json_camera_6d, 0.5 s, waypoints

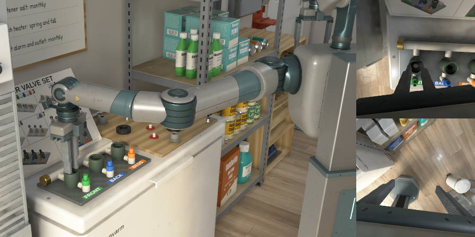R 580 -315 2124, -3 92 39, 97 -6 22, 128. L -339 154 1542, -4 92 39, 37 -35 86, 25. Base. Camera 1691, 4 -92 -40
{"right": {"position": [0.580, -0.315, 2.124], "rotation": [-0.226, -0.391, 0.892, 0.974, -0.058, 0.221], "gripper": 0.128}, "left": {"position": [-0.339, 0.154, 1.542], "rotation": [-0.926, -0.178, 0.331, 0.375, -0.354, 0.857], "gripper": 0.025}, "base": [0.000, 0.000, 0.000]}

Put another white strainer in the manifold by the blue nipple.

{"right": {"position": [0.580, -0.315, 2.124], "rotation": [-0.226, -0.392, 0.892, 0.974, -0.057, 0.221], "gripper": 0.128}, "left": {"position": [-0.298, 0.094, 1.598], "rotation": [-0.927, -0.177, 0.331, 0.373, -0.357, 0.856], "gripper": 0.038}, "base": [0.000, 0.000, 0.000]}
